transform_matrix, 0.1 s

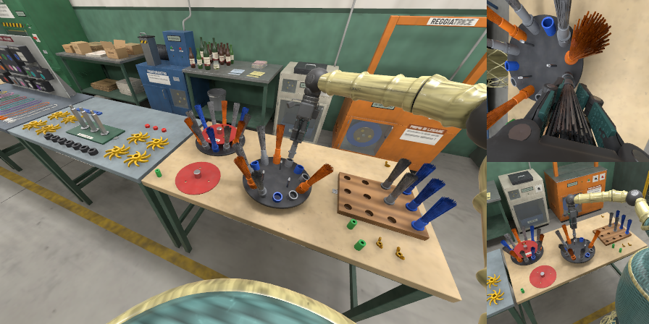R 832 -20 188, -28 11 -95, 93 -23 -30, 26. Base. Camera 131 23 628, 72 21 -67, 28 -96 0
matrix: 0.247 0.927 -0.282 0.832 0.968 -0.225 0.108 -0.020 0.037 -0.300 -0.953 0.188; gripper: 0.026
base: 0.000 0.000 0.000

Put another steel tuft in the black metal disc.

matrix: 0.247 0.927 -0.282 0.831 0.968 -0.225 0.108 -0.020 0.036 -0.300 -0.953 0.185; gripper: 0.000
